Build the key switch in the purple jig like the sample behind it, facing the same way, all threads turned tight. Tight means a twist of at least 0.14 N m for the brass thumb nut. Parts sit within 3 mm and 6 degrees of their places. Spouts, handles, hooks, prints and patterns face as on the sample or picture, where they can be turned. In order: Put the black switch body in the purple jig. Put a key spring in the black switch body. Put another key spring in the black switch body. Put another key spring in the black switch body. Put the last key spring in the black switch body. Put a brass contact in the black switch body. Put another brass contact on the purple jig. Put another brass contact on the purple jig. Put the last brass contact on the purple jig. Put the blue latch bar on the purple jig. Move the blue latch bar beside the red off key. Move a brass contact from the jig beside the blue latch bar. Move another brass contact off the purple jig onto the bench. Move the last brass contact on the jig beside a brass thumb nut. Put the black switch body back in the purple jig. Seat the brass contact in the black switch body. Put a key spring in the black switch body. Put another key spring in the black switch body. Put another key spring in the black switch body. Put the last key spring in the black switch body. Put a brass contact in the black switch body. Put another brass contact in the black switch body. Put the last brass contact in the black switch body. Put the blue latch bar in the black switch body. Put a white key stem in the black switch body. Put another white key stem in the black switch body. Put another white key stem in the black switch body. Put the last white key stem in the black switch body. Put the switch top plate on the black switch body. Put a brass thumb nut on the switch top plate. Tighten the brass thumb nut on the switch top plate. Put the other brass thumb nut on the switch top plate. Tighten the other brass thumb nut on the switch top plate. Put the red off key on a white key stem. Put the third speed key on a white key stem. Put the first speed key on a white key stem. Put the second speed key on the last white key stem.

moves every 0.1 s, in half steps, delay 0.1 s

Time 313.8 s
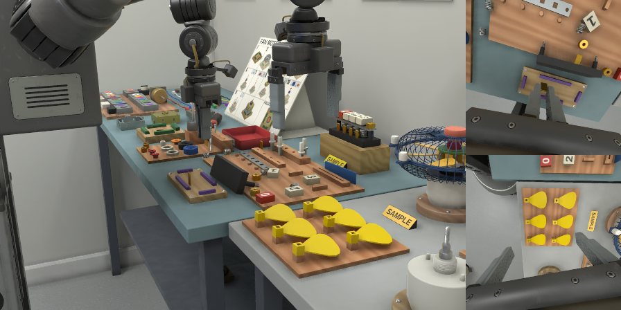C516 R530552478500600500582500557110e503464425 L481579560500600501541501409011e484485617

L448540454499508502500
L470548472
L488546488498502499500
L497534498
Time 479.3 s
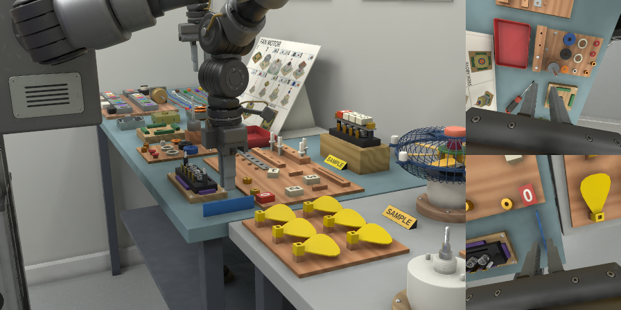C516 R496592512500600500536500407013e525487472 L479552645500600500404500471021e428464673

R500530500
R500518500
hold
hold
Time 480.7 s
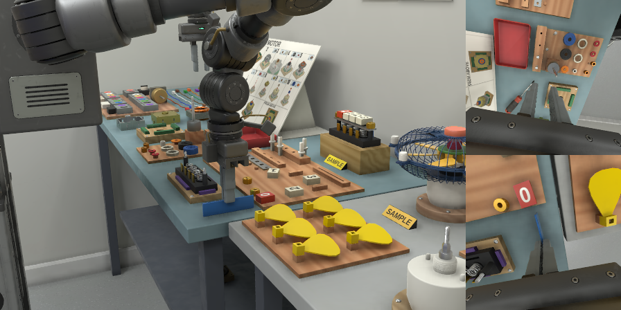C516 R496598512500600500536500407002e527493473 L479552645500600500404500471021e428464673

R500438500500502500500e486436489
R498418508500508500500e478416494
R491414518500522500500e474414505
R485428544500548500500e474428535
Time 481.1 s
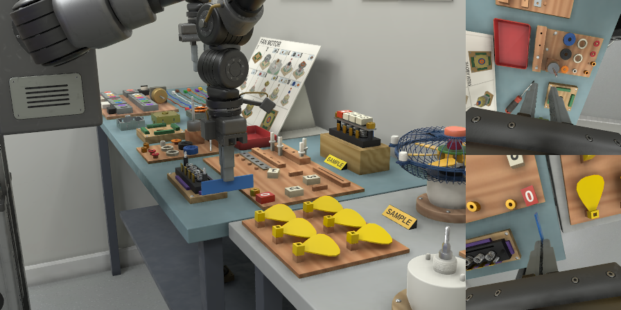C516 R496585513500600500532500405002e524482471 L479552645500600500404500471021e428464673

R474452569499576502500e476450570
R468474591500598500500e477470599
R465490600500610500500e477484608
R464500602500616500500e474498608
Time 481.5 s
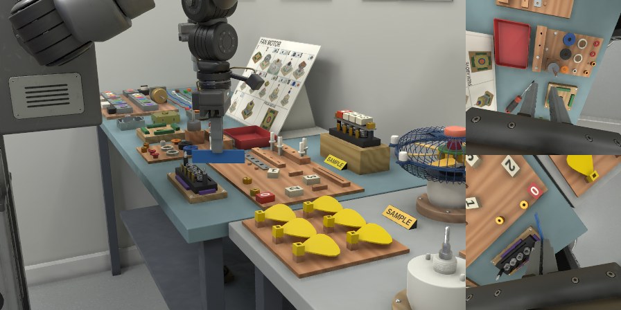C516 R491576527501600500478500402002e519470483 L479552645500600500404500471021e428464673

R462504601500616500500e471504604
R465516591503606499500
R471530578503590499500
R480546551502560501500
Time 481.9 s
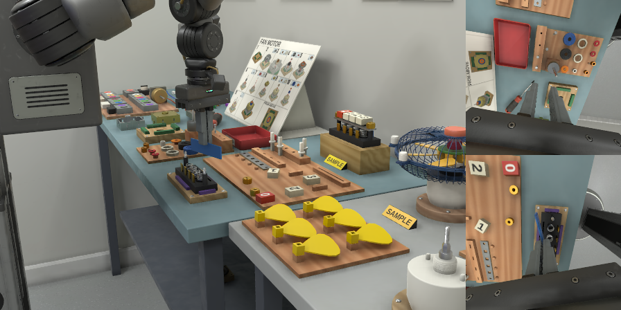C516 R484578546500600499417500444002e514471505 L479552645500600500404500471021e428464673

R490554529500534500500
R497548510500514500500
R499534502
R501516498
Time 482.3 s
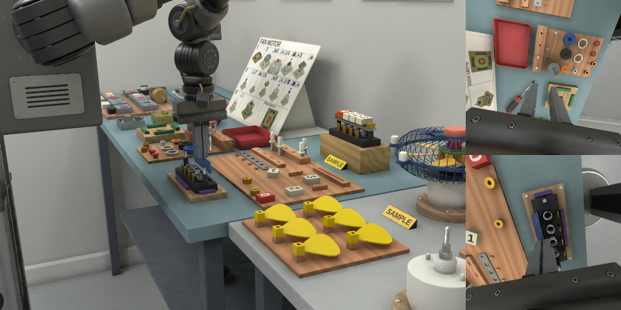C516 R482588552500600499407500464002e513481514 L479552645500600500404500471021e428464673

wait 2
R498500499
hold
R500502500
R500506500
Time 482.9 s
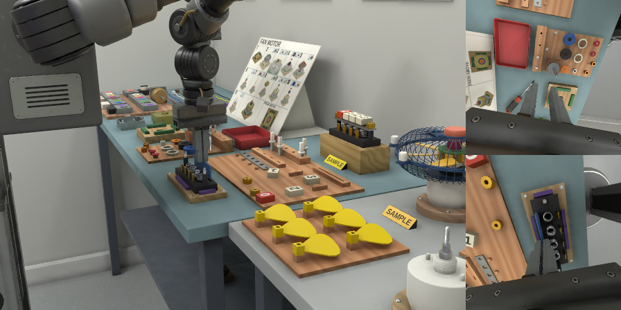C516 R482589552500600500407500463002e514483514 L479552645500600500404500471021e427464673

R500510500
R500512500
R501512498
R501512498
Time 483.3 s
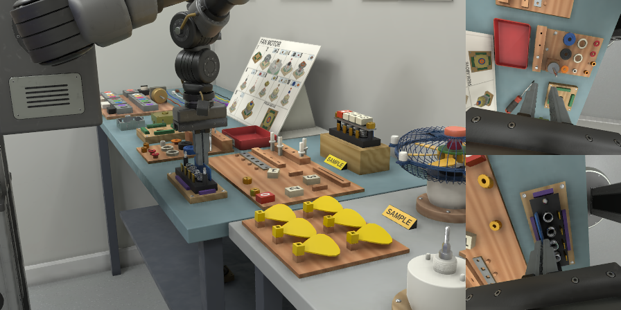C516 R482592552500600499407500463002e514485515 L479552645500600500404500471021e427464673

R500508500
Re498498503
hold
hold
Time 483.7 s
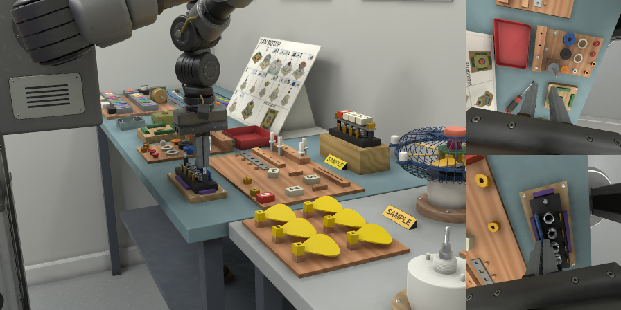C516 R482593552500600499407500464002e514486515 L479552645500600500404500471021e427464673

R498500499501500498510
R498500499501500498507
hold
hold
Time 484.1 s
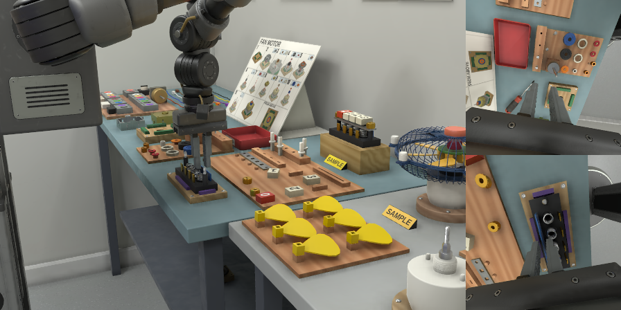C516 R482593552501600500407501464012e514486516 L479552645500600500404500471021e428464673

hold
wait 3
R500494500 L506494494
R500484500 L517488487500498500500
R501462498 L541484471500496500500
